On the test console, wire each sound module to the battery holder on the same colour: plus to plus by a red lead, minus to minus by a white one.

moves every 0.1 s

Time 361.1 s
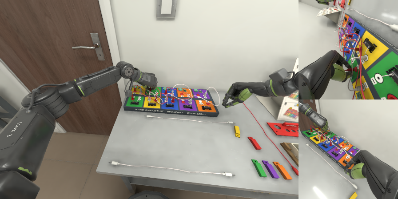C542 R581584331463593493481500598000t515543624i517554626m506544568r490542560l479540555e633548241 L504605382505583555400501507000t514464624i516444626m506455563r490457556l478458551e420564311 E506542

Lt504474489i505527487
hold
hold
L498503499499496500500i505528486
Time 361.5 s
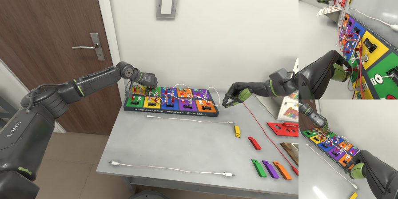C542 R581584331463593493481500598000t515543624i517554626m506544568r490542560l479540555e633548241 L504605382505583556400501507000t513463624i517444626m506455563r490457556l478458551e420564311 E506542

L498504499499491500500
L498505499500489501500
L498506500500489501500e501493501
L498504500500493500500
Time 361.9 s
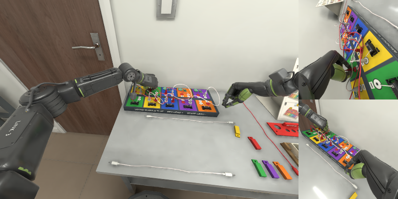C542 R581584331463593493481500598000t515543624i517554626m506544568r490542560l479540555e633548241 L504605382497583556400501493000t513463624i516444626m506455563r490457556l478458551e420562311 E506542

hold
hold
R499499500
L498503500499500501500t505472488i506529486
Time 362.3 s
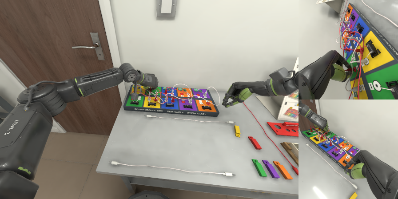C542 R581584331463593493481500598000t515543624i517554626m506544568r490542560l479540555e633548241 L504605382496583556400502491000t513463624i516444626m506455563r490457556l478458551e419561311 E506542

L497503500499505501500i506530485
L497503501500511501500t505471487
L496504501500514501500i506531484
L496505500499515501500
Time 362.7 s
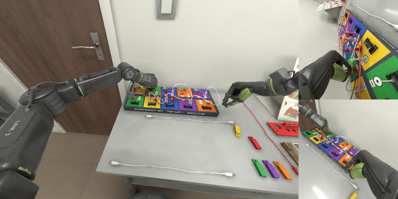C542 R581584331463593493481500598000t515543624i517554626m506544568r490542560l479540555e633548241 L504605383503583556400501504000t513463624i516444626m506455563r490457556l478458551e420563311 E506542

L495505500499516501500
L495505501500516500500
L496505501500510500500
hold
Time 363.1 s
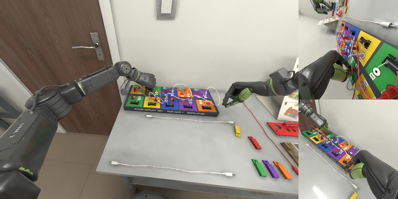C542 R581584331463593493481500598000t515543624i517554626m506544568r490542560l479540555e633548241 L504606383514583554403501523000t513463624i516444626m506455563r490457556l478458551e421566312 E506542

L497505500
hold
L496505500500501501500t506469486i507533483
L495507501500507501500t506468485i507534482
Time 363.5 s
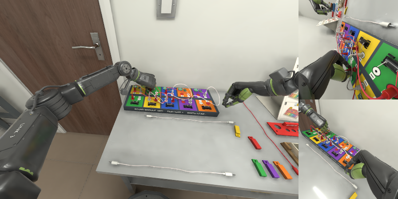C542 R581584331463593493481500598000t515543624i517554626m506544568r490542560l479540555e633548241 L504606383514583554403501524000t513463624i516444626m506455563r490457556l478458551e421566312 E506542

L493510502500513501500t506468484i507534481
L492512502499517501500t506468484i507535480
L492514502499516501500
L493513502500510501500
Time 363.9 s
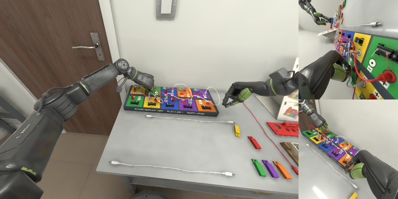C542 R581584331463593493481500598000t515543624i517554626m506544568r490542560l479540555e632548241 L503607383526583549410501545000t513462624i516443626m506455563r490457556l478458551e426569313 E506542

hold
hold
L496506502t506469485i507536481
L497504501t505478490i505527487m500500502r500501502l500501501e501496501
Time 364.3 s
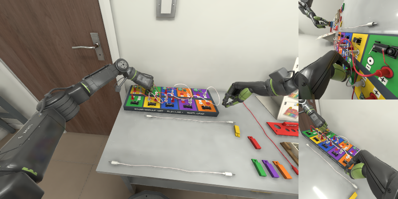C542 R581584331463593493481500598000t515543624i517554626m506544568r490542560l479540555e632548241 L503607383528583549412501547000t513462623i516443626m506455563r490457556l478458551e426569313 E506542

L497500500t503495498i501508496m500501503r500503504l501502506
L497496497t502508501i499494499m500501509r500502506l501502505
L494485491t502510501i499493499m500501505l500501503
L491472485t502510501i499493500l500500502
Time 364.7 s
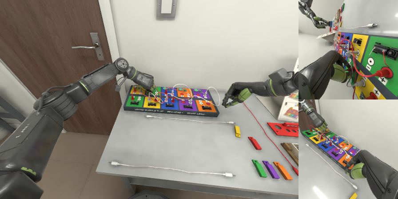C542 R581585331463593493481500598000t515543624i517554626m506544568r490542560l479540555e633548240 L502606381526583549412500547005t515467624i515438625m506456571r490460562l479461556e424567312 E506542

L490461482t501505500i500496500m500500502r500500502
L492461482t500501500i500499500r500500502l500500502
L495475489m500500502r500500502l500500502
L497491496499501500500m500500502r500500502
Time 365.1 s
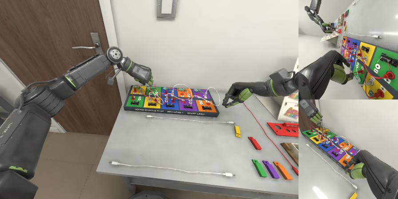C542 R581584331463593493481500598000t515543624i517554626m506544568r490542560l479540555e633548241 L499591375526583549412500547012t515472624i515435625m506456572r490460564l478461558e417562310 E506542

Lt500499500
hold
hold
hold
L500499499
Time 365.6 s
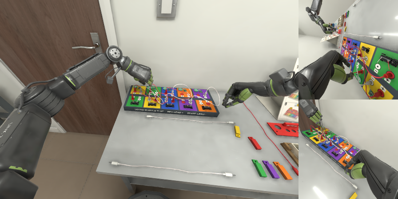C542 R581584331463593493481500598000t515543624i517554626m506544568r490542560l479540555e633548240 L499591375527583548412501548011t515471624i515435625m507456574r490460566l478461559e417562310 E506542

L500499499
hold
hold
R500499499500503500500 L500491476499493500500t499495500i500504500e480491492
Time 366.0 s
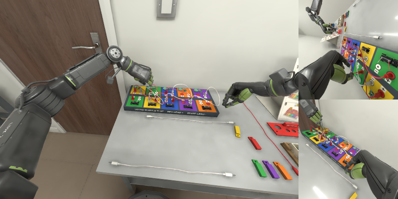C542 R581584331463593493481500598000t515543624i517554626m506544568r490542560l479540555e633548240 L499591374526583548411501547011t515471624i515435625m507456574r490460566l478461559e418562310 E506542

R500499499500506500500 L502483452498487501500e466484485
R500498497501507500500 L503480439497483501500t500495500i500505500e466479483
R500498497501507500500 L506484438496481500500t500496500i500505500e475477485
R501499499500508500500 L514501447495478501500t500496500i500505500e491483494
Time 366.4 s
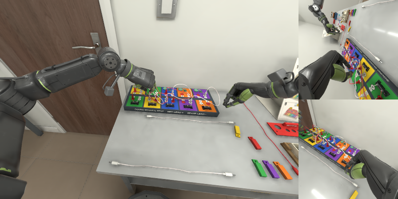C542 R582584331462593497491499600000t515543624i517554626m506544568r490542560l479540555e633548239 L501583350512585551402500522001t515465624i516441626m506456574r490460566l478461559e404553304 E506542

R501499500499508499500 L522523459494476501500t500496500i501505500e510501506
R501499500500508499500 L524534475495479500500t500496500i501505500e520516513
R501500499500508500500 L519539489497485500500t500496500i501505500
R500498499500508500500 L511536498499491500500t500495500i500505500
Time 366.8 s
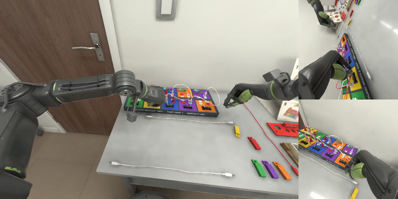C542 R582585331462593501504500600000t515543624i517554626m506544568r490542560l479540555e633548237 L510599341498588547400500495000t515460625i517447626m506456574r490460566l478461559e410558307 E506542

R500498498500507500500 L504533502499496500500t500496499i500504499
R500498498500508500500 L500528505t501491497i502510497m500500498r500500498l501500499
R500499499500508500500 L498527506t501494498i501505498m500500497r500500497l501500497
R500499499500508500500 L498522504t500495499i500502499m500500497
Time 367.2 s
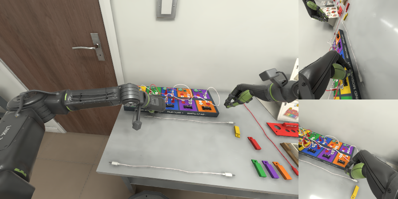C542 R583585331463593506515500599000t515543624i517554626m506544568r490542560l479540555e634549236 L510612343497588546400500493000t515460625i517450625m506456572r490460563l479461557e412565308 E506542

R501498499501508500500 L498515502m500500499r500500499l500500499
R501498498501508499500 L499509500t500497499i500499500m500500501r500500501l500500501
R500498498500507499500 L500507500m500500502r500500502l500500502
R500499499500505500500 L499505500500499500500m500500502r500500502l500500502
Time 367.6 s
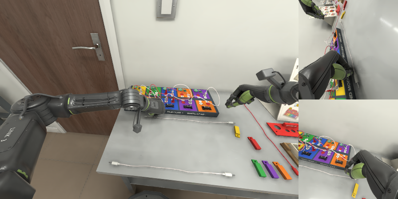C542 R584585331464593510526500597000t515543624i517554626m506544568r490542560l479540555e634549236 L510616343497588547400500493000t514461625i517450625m506456572r491460564l479461558e412568308 E506542

Lm500500502r500500502l500500502
R499499499 L499499499i500498500
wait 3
L499499499
L499500499
hold
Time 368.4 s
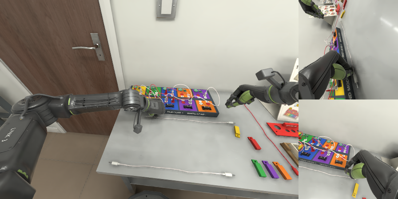C542 R584585331464593510527500596000t515543624i517554626m506544568r490542560l479540555e634549236 L510616343496588547400500493000t514461625i517450625m506456574r491460566l479461559e412569307 E506542

hold
hold
hold
L492499495
L486499491
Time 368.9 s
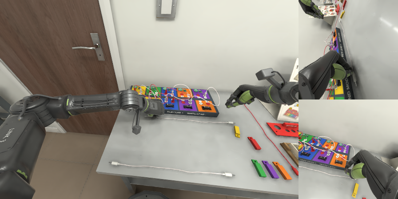C542 R584585331464593510527500596000t515543624i517554626m506544568r490542560l479540555e634549236 L508617342496588547400500493000t514461625i517450625m506456574r491460566l479461559e411569307 E506542

L483499489
L483499488
L485499487
L488496486e486495493
